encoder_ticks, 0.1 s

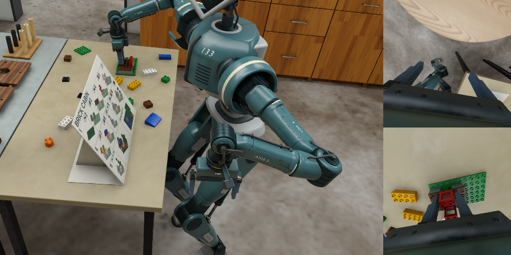R joints 100 109 -119 99 -95 78 14, 226 -577 819, -11 5 -99, -38 -92 0, 39. L joints -47 68 60 134 87 -108 92, 249 418 957, -1 0 -100, 92 -40 -1, 110. Torso joints 374. Base. Camera 673 1015 1802, -37 -67 -64, -91 41 10
3188,3285,693,3175,970,2935,2210,39,1510,2823,2734,3571,3034,815,3095,110,374,0,0,2048

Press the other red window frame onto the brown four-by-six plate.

3188,3286,693,3176,970,2933,2210,46,1511,2824,2734,3571,3034,815,3095,110,374,0,0,2048
